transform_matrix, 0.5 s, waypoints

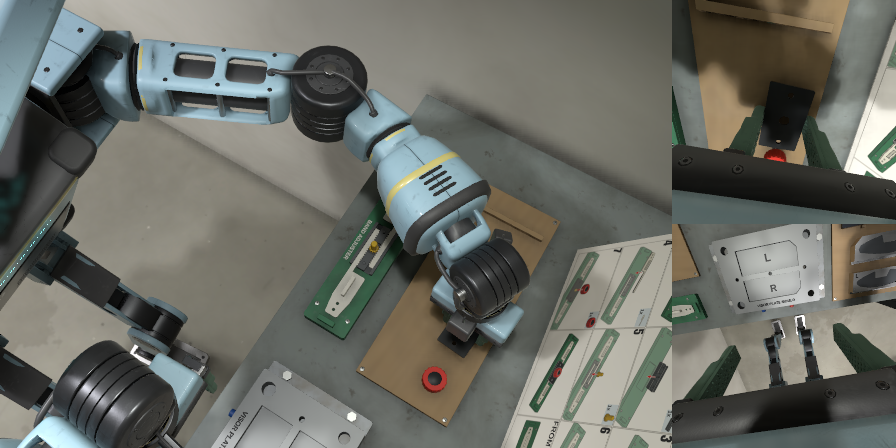R 430 -47 258, 0 0 -100, 0 -100 0, 110. L 650 278 37, 1 0 -100, 99 -14 1, 45. Base. Camera 653 -46 1044, -22 34 -91, 87 48 -3
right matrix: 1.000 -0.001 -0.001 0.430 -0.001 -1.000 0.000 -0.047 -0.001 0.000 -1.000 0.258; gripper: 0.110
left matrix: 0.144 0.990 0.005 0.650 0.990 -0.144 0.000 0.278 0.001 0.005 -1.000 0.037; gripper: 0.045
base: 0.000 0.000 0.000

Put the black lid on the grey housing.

left matrix: 0.076 0.997 -0.001 0.511 0.997 -0.076 -0.001 0.320 -0.001 -0.001 -1.000 0.053; gripper: 0.035
